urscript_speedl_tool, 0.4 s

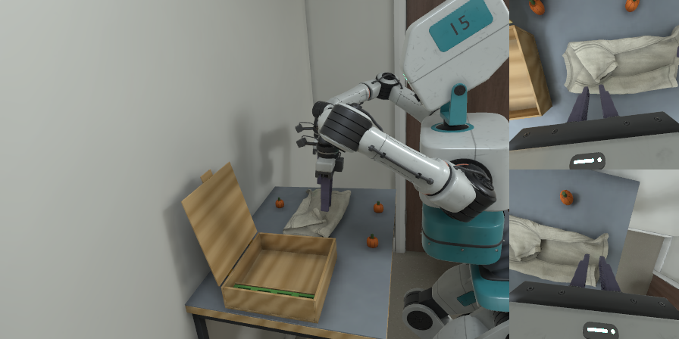R 176 536 1270, -10 99 4, 33 0 94, 24. L 152 526 1038, -10 99 4, 36 0 93, 25. Base. Camera 609, -5 34 94, 99 14 0

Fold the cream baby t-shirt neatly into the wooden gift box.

speedl(in_tool([0.033, 0.008, -0.002, 0.01, -0.06, -0.62]), a=5) # right
rq_move(187) # right
speedl(in_tool([0.000, 0.000, 0.000, 0.00, 0.00, 0.00]), a=5) # left
rq_move(206) # left
set_base([0.000, 0.000, 0.000])
